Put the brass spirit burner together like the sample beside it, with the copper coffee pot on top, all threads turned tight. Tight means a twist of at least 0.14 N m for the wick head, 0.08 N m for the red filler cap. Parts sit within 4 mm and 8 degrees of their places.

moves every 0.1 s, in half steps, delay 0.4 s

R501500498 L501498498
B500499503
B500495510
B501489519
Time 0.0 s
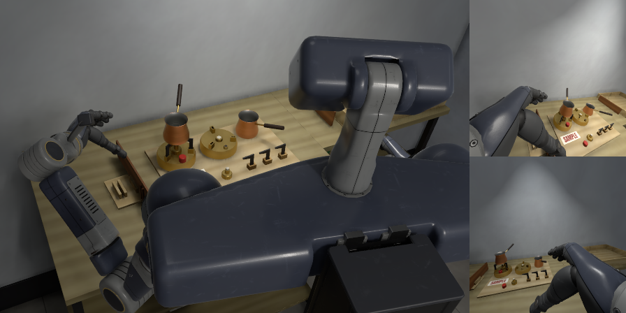C542 R592693469426561529501459591096t515488623i521606624m504606625r487607622l472604602e593721383 L444683464562562547545520413096t515512623i521394624m504394625r487393622l472396602e465712382

B501484529
B501479538
B502474546
B503470554
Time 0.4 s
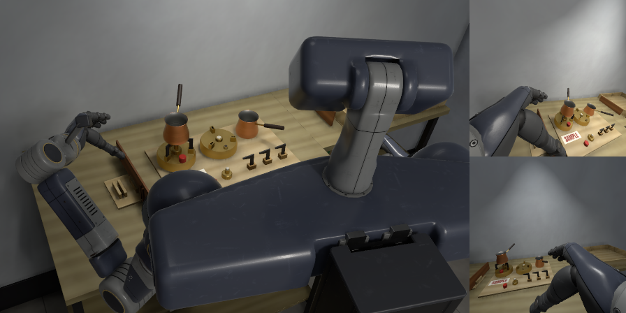C542 R590693470425561526498459591096t515488623i521606624m504606625r487607622l472604602e594721385 L442683461561562549548520415096t515512623i521394624m504394625r487393622l472396602e467712380

B504467561
B504465566
B504462571
B504460575
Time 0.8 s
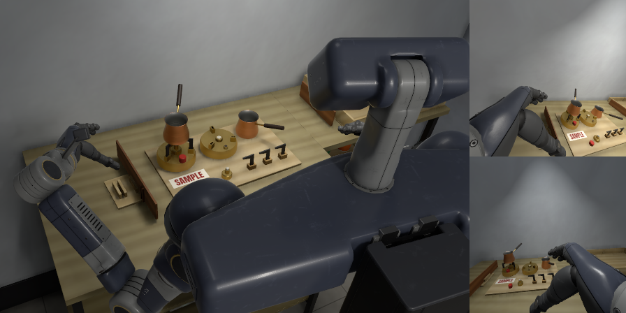C542 R584693478422561516486459590096t515488623i521606624m504606625r487607622l472604602e600721395 L439683449554562557559520422096t515512623i521394624m504394625r487393622l472396602e474712372

B505458577
B505458578
B505458578
L502500501 B505458577
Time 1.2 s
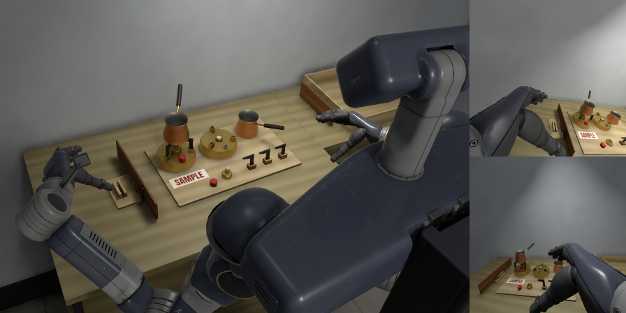C542 R572693489421561498466459585096t515488623i521606624m504606625r487607622l472604602e606721411 L437683429540562568575520437096t515512623i521394624m504394625r487393622l472396602e488712361

B504459575
R502498499 B504462571
B504465566
B503467561
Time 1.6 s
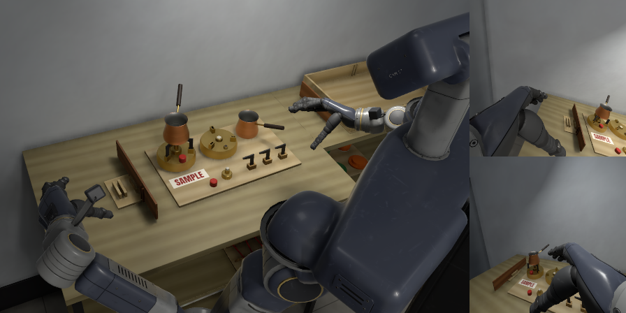C542 R557693499424561479447459574096t515488623i521606624m504606625r487607622l472604602e609721431 L440683407522562575588520457096t515512623i521394624m504394625r487393622l472396602e506712354

B503471554
B502475547
B502479538
B501484529
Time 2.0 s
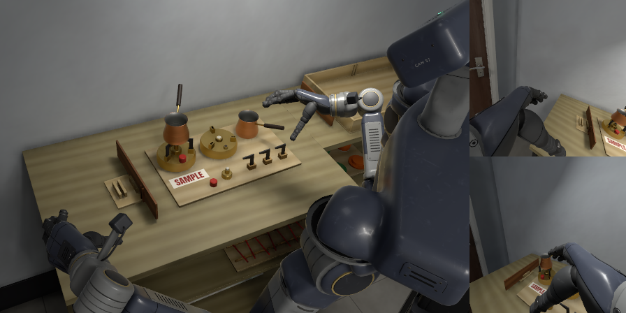C542 R542693503430561464433459561096t515488623i521606624m504606625r487607622l472604602e607721447 L447683389506562578595520476096t515512623i521394624m504394625r487393622l472396602e523712351

B501489520
B500495511
hold
hold
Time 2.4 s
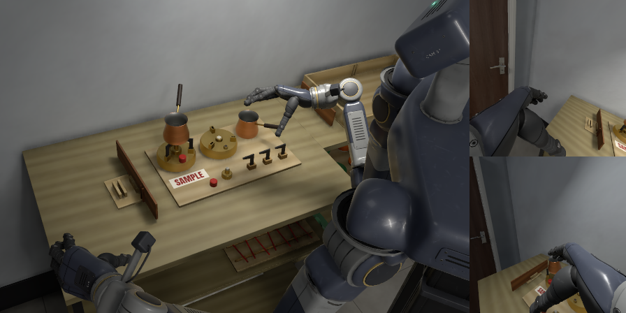C542 R533693504435561455426459552096t515488623i521606624m504606625r487607622l472604602e604721457 L453683380496562578597520488096t515512623i521394624m504394625r487393622l472396602e532712351

hold
hold
hold
hold
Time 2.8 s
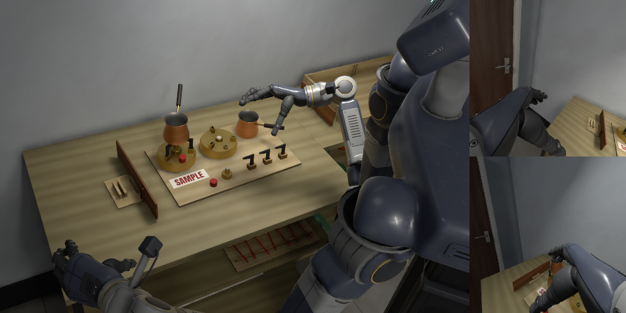C542 R531693504435561454425459551096t515488623i521606624m504606625r487607622l472604602e603721458 L454683378495562578597520490096t515512623i521394624m504394625r487393622l472396602e534712351

R502510501e500510500 L502508501e500510500
R502526499e500528500 L502526499e500528500
R502540499e500540500 L502540499e500540500
R502544501e501542498 L502544501e502544501
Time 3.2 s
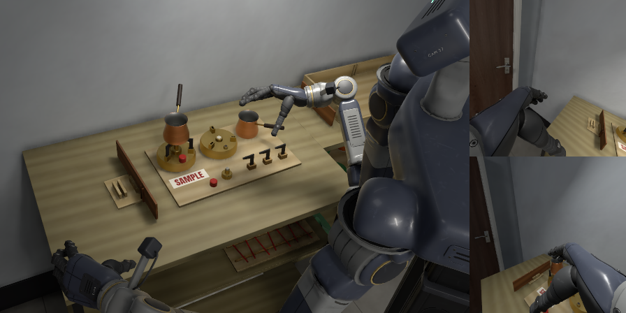C542 R532693504435561454425459551096t515488623i521606624m504606625r487607622l472604602e603721458 L454683378495562578597520490096t515512623i521394624m504394625r487393622l472396602e534712351

R502542501e501540498 L502542501e502542501
R502534501e499540504 L502534499e496538499
R502516499e498526508 L502516499e494524498
R502502499
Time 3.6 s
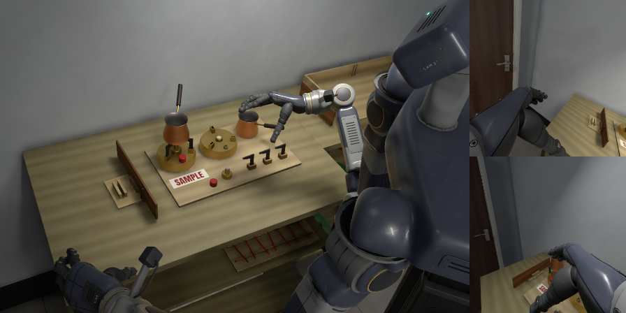C542 R532700504435561454425459551096t515488623i521606624m504606625r487607622l472604602e604726457 L454690378495562578597520490096t515512623i521394624m504394625r487393622l472396602e534718351

hold
hold
hold
hold
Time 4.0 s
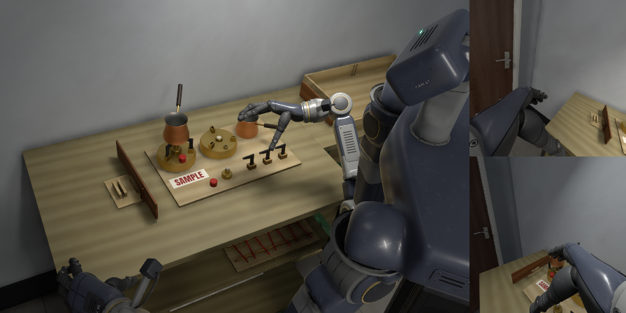C542 R531706504435561454425459551096t515488623i521606624m504606625r487607622l472604602e603734458 L454696378495562578597520490096t515512623i521394624m504394625r487393622l472396602e534726350

L502500501
Ri501500500r500487501l500497502
Ri502500500m501500500r500460494l502476507
Ri502500500m502500500r502439468l506444494
Rm502500500r503450451l507440465
Rr502476457l504463454
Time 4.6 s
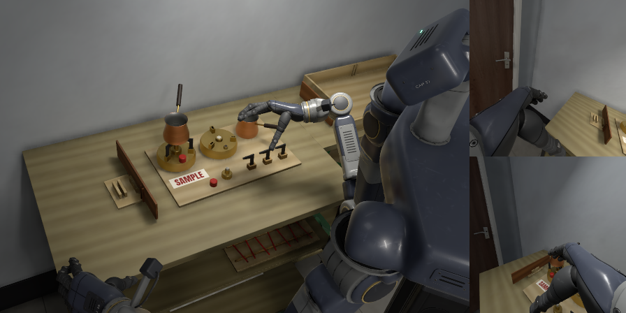C542 R532706504435561454425459551096t515488623i521606624m504606625r487604622l472604603e603734458 L454696378495562578597520490096t515512623i521394624m504394625r487393622l472396602e534725351

Rr501495478l501491465
hold
R502500501t500501500m500499500r500500495l501501495
R496502501504500493500r500501496
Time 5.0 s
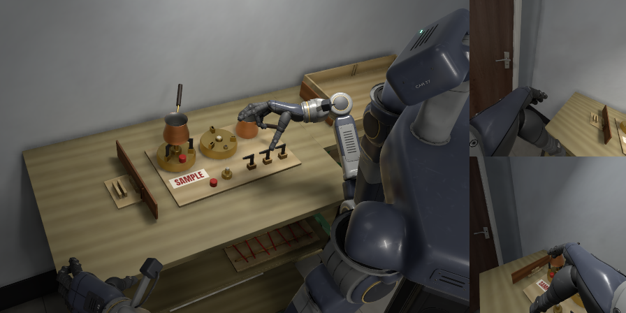C542 R532706504435561454425459551096t515488623i523606624m506606625r490540577l479538575e603734458 L454696378495562578597520490096t515512623i521394624m504394625r487393622l472396602e534725351

R488506498511502484500i500497501m500498500
R472524496518504474500t500509501i500487501m500491500
R453550496525504466500t500516501i500486501m500488500
R441570495528504462500t500515501i501489500m500488500
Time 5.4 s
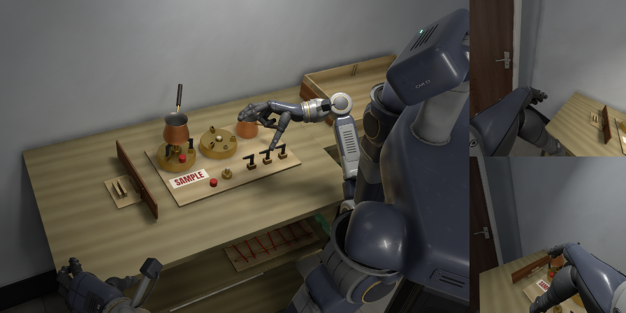C542 R531706504437563455424460551096t515489623i523606624m506606625r490540567l479539560e603734459 L454696378495562578597520490096t515512623i521394624m504394625r487393622l472396602e534725351

R435582495529506461500t500513500i501490500m500488500
R435588495527506458500t500513500i500489500m500488500
R435590495527506460500t500514500i500489500m500488500
R439590494526506462500t500512500i500489500m500488500
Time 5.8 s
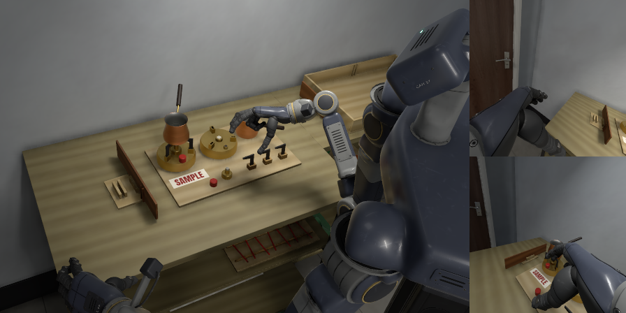C542 R522717503454583469416471547075t515503624i523591626m506594625r490540567l479539560e603734463 L454696378495562578597520490096t515512623i521394624m504394625r487393622l472396602e534725351

R447584495525506464500t500508500i500490500m500488500
R461564497521504471500t500504499i500497499m500497499r500500499l500500499
R476544497515504477500t500498500i500498500m500499500l500500499
R490524499508502486500t500501500i500497500m500498500
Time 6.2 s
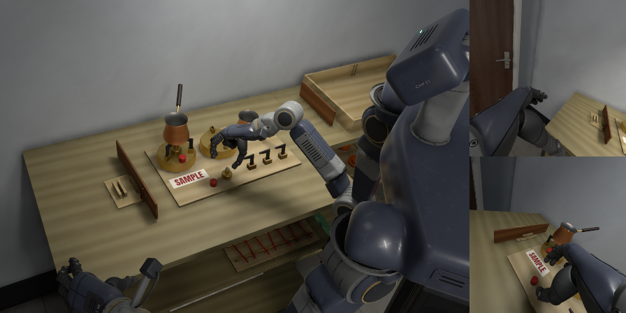C542 R508738503482598488412489546045t515518624i524578626m506579625r490540567l479539560e599734469 L454696378495562578597520490096t515512623i521394624m504394625r487393622l472396602e534725351

Rt501512498i499491499m500492499r500500498l500500499
Rt500502500i500499500m500497500r500500501l500500501
Rr500500501
Rr500500501
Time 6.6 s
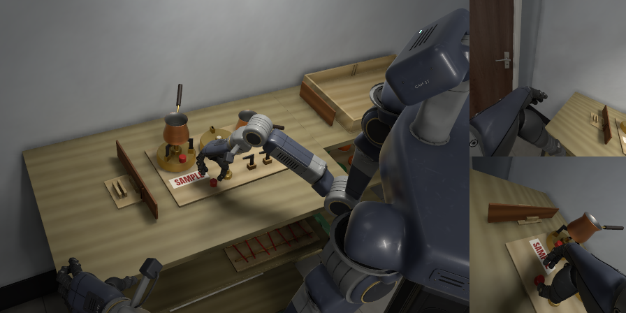C542 R502749503500600500412500548038t515521624i524572626m506574625r490540566l479539559e593733473 L454696378495562578597520490096t515512623i521394624m504394625r487393622l472396602e534725351

Ri500501500
R502500499
hold
hold
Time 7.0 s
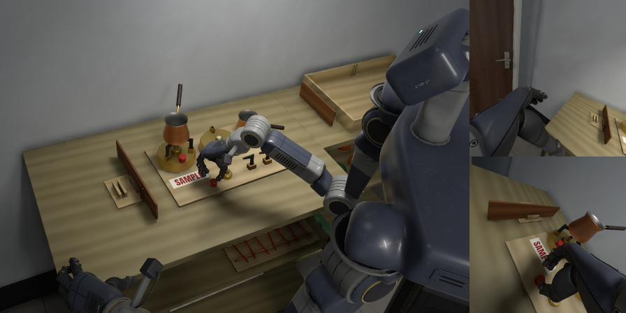C542 R503749503500600500412500548033t515523624i524571625m506570625r490540566l479539560e593733473 L454696378495562578597520490096t515512623i521394624m504394625r487393622l472396602e534725351

R507508504
R512518508
R510522507
R508524507t500503500i500497500m500497500
R505522504t500504500i500498500m500498500r500500499l500500499
R504518501t500503500i500498500m500498500l501500500
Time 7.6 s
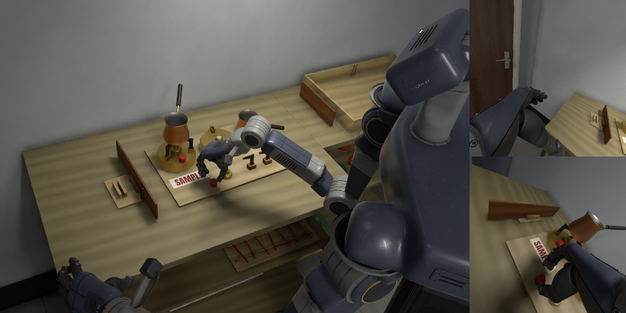C542 R503750504500600500412500548033t515523624i524571625m506570625r490540566l479539560e595733472 L454696378495562578597520490096t515512623i521394624m504394625r487393622l472396602e534725351

R502510501t500504500i500498500m500498500
R502502501t500499500i501500500m501500500
Rt500499500i500499500
Rt500503500i500496500m500496500
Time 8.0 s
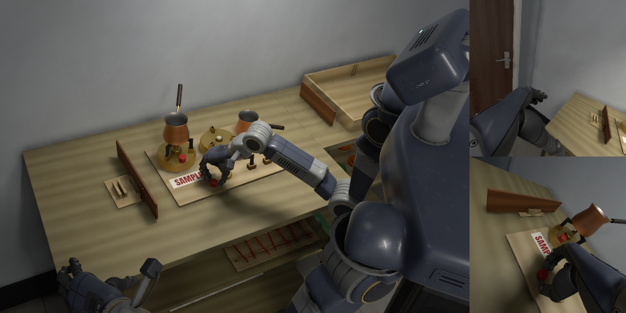C542 R504755504500600500412500547028t515526624i524569625m506568625r490540566l478539559e597734470 L454696378495562578597520490096t515512623i521394624m504394625r487393622l472396602e534725351

Ri500495500
Rt500504500i500495500m500495500
Rt500501500i500499500m500499500
Rt500505499i499498499m500498499l500500499
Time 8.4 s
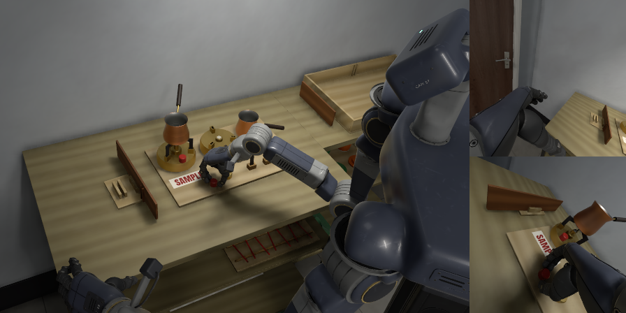C542 R505756504500600500412500548026t515527624i524567625m507567625r490540566l479539560e597734470 L454696378495562578597520490096t515512623i521394624m504394625r487393622l472396602e534725351

Rt501510497i499496498m500496498r500500497l500500497
Rt501512496i499494498m500495498
Rt501511497r500500497l501500497
Rm499495498r500500497l501500498
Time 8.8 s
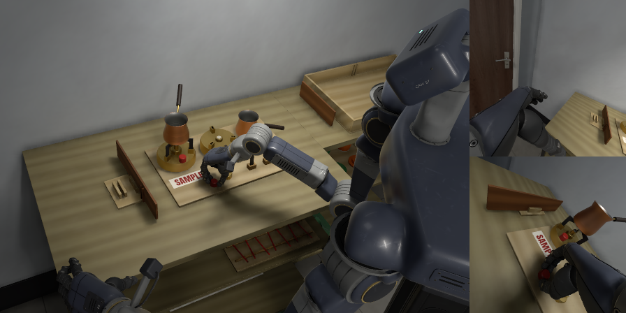C542 R505756504500600500412500548019t515530624i524563625m506563625r490540566l479539559e597734470 L454696378495562578597520490096t515512623i521394624m504394625r487393622l472396602e534725351

Rl501500498
Rr500500497l500500498
R502496501
R502482501500496500500i499494498r500501497l500500498
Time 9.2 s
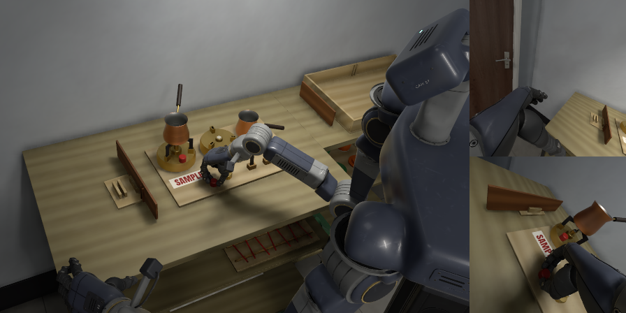C542 R505756504500600500412500548016t515532624i524563625m506563625r490540562l479539556e597734470 L454696378495562578597520490096t515512623i521394624m504394625r487393622l472396602e534725351

R503468505500488500500
R505458518500470500500
R509450532500450500500i499494499r499501498l500501499
R513454548498434499500
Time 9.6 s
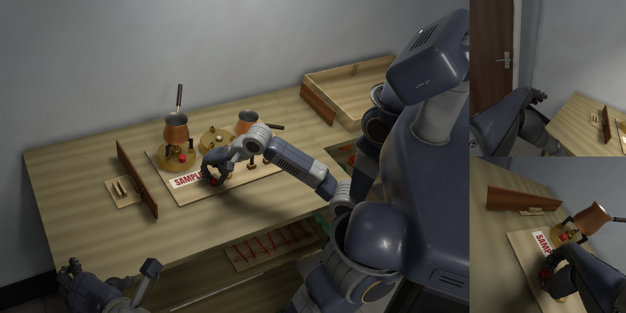C542 R505755505500600500411500546016t515532624i524563625m506562624r490540559l479539553e596734471 L454696378495562578597520490096t515512623i521394624m504394625r487393622l472396602e534725351

R516464563498426499500
R519472570500422500500r500502499l500501499
R518480572500420500500
R516488572499418502500
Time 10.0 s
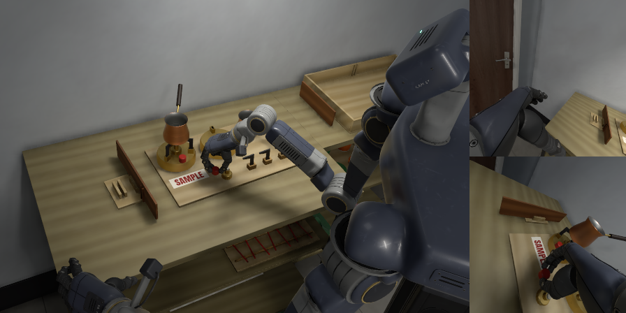C542 R506745511500600500401500513016t515532624i524563625m506562624r490541557l479540552e591732479 L454696378495562578597520490096t515512623i521394624m504394625r487393622l472396602e534725351

R517494568499420502500
R516502559500428500500
R512508545500438500500
R508510528502452501500
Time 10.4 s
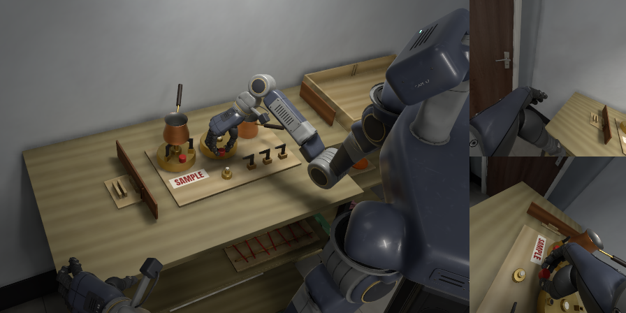C542 R510741527500600500411500454016t515532624i524563625m506562624r490543556l478541551e583722498 L454696378495562578597520490096t515512623i521394624m504394625r487393622l472396602e534725351

R506510514502468501500
R503506505500484500500
hold
hold
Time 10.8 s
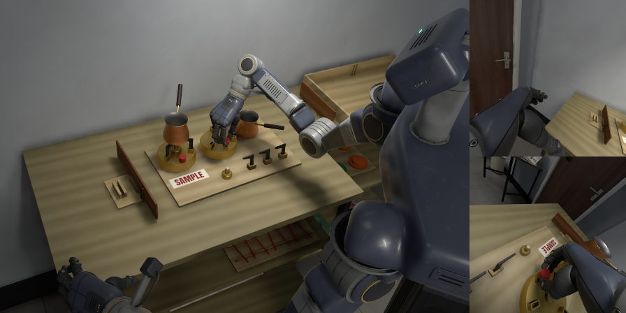C542 R512742537500600499440500420016t515532624i524563625m506562624r490543556l478541551e578712510 L454696378495562578597520490096t515512623i521394624m504394625r487393622l472396602e534725351

hold
hold
hold
R502502499492500493500
R502504499484500489500t500510497m500496499l500501500
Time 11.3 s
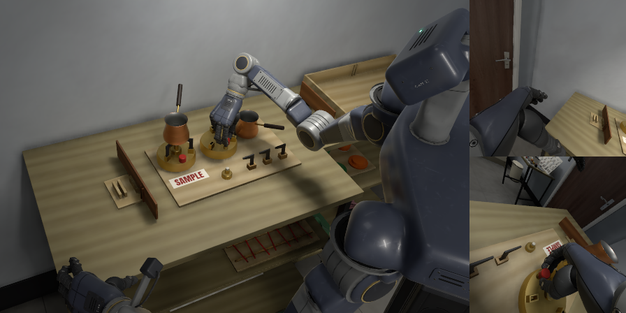C542 R512743538500600500449500414016t515532624i524563625m506562624r490543556l478541551e576708513 L454696378495562578597520490096t515512623i521394624m504394625r487393622l472396602e534725351

R500506500488500492500
R500508500495500496500
R502508499
R502508499
R502510499
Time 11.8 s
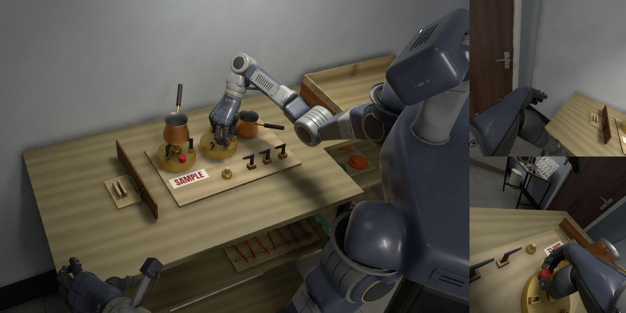C542 R512744538506599492449496414016t514532624i524563625m506563625r490543556l478542551e573705515 L454696378495562578597520490096t515512623i521394624m504394625r487393622l472396602e534725351

R502510499
R502506499
hold
hold
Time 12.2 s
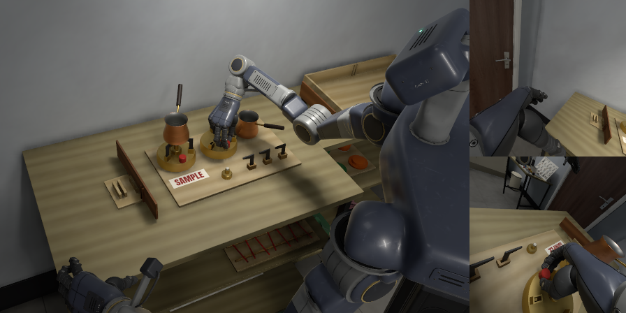C542 R512746538506599491449496414016t514532624i524562625m506563625r490543556l478542551e573705515 L454696378495562578597520490096t515512623i521394624m504394625r487393622l472396602e534725351

Rt501505499i499497499m500497499
Rt501500500i500500501m500499500
Rt500498500i500502500m500502500
R502502499t500497500i500503500m500503500
Rt500497500i500503499m500504500
hold
Ri500502500r500499502l500499501
Rt501499500r500498506l501498505
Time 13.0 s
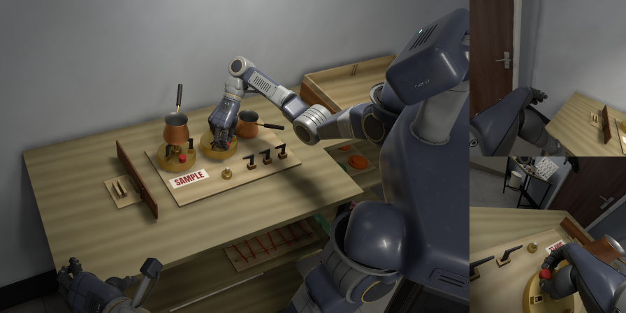C542 R512747538506599491449496414019t514530624i524564626m506564625r490543556l478542551e573705515 L454696378495562578597520490096t515512623i521394624m504394625r487393622l472396602e534725351

R501494498502500501500t501498500r500499505l500499503
R501490496507500504500i500501500r500499503l501498505
R501492496510500507500r500500502l500500503
R503500497512500510500r500500502
R501504496508500507500t500500501r500500502l500500502
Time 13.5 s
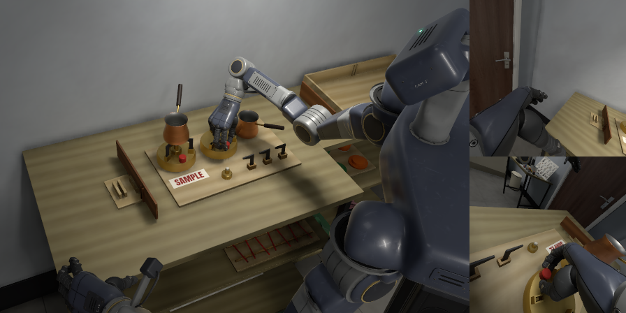C542 R512747538506599491449496414025t514527624i524567625m506567625r490541560l478540554e573705514 L454696378495562578597520490096t515512623i521394624m504394625r487393622l472396602e534725351

Rr500500502
Rr500500502
Rt500504500i500496500m501496500r500499503l501499501
Rt500506500i500495500m501495500r500499502
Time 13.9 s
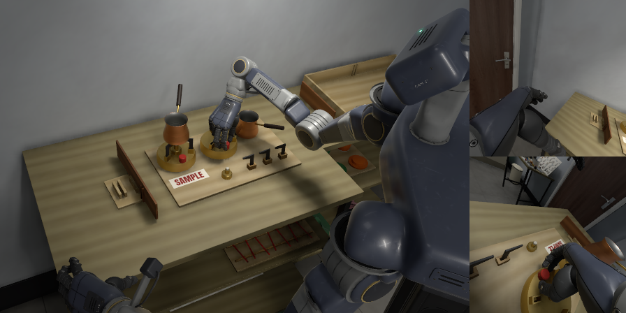C542 R512747538501600499449500414027t515526624i524568625m506567625r490541563l478540557e576709512 L454696378495562578597520490096t515512623i521394624m504394625r487393622l472396602e534725351

Ri500495500m500495500
Rt501502499i500500499m500500499
Rt501506498i500499499m500499499r500500499l500501499
Rt501511497i499497499m500497499r500500497l501500497
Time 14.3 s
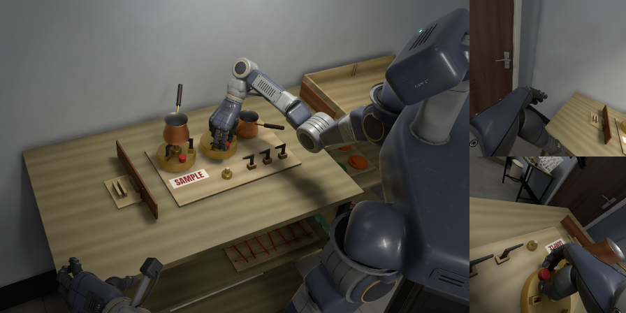C542 R512747538501600499449500414025t515527625i524567625m506567625r490541565l478539559e576709512 L454696378495562578597520490096t515512623i521394624m504394625r487393622l472396602e534725351

Rt501512496i499496499m500496498l501500497
Rt501512497i499495499m500495498r500500497l501500497
Ri499494499r500500497l501500497
Rr500500497
